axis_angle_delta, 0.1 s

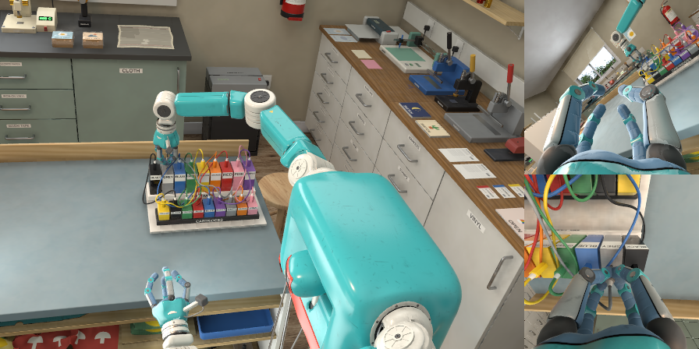R 362 -697 149, -4 -5 -100, 71 -70 1, 2, tips 0 -6 122, 5 0 122, 0 10 123, -14 0 123. L 416 -149 184, 8 -96 26, -100 -8 0, 30, tips 0 22 123, 22 0 123, 0 -22 123, -22 0 123. Base. Camera 512 751 1123, -26 -78 -56, -96 23 12

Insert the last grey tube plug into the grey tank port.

right position: -0.1 -0.3 -0.4; rotation: 0.66 -0.73 0.19 0.1; gripper: 0.0; thumb: 0.0 3.3 -3.3; index: -4.0 0.0 -5.0; middle: 0.0 -4.3 -5.0; ring: 4.4 0.0 -4.9
left position: 0.0 0.0 0.0; thumb: 0.0 0.0 0.0; index: 0.0 0.0 -0.1; middle: 0.0 0.0 0.0; ring: 0.0 0.0 0.0
base: 0.0 0.0 0.0
